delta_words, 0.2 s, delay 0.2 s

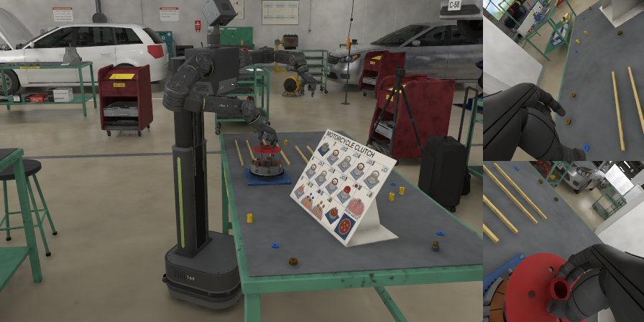R 110 512 1779, 1 100 1, 98 -1 21, 23, tips 13 21 104, 20 57 105, 5 57 105, -8 35 48, -18 35 43. L 353 365 2267, 0 100 0, -65 0 76, 34, tips 13 -8 105, 13 -71 105, 5 -37 62, -8 -34 56, -18 -33 50. Base. Camera 1504, 0 31 95, 100 0 0

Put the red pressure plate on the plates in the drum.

R left 1 down 1 near 2 tipaway 0 close 15t501522493i498487496m500491497r500500500l500501499 L right 1 tipaway 0t500500500m500500500r500499500l500500500 B500500500
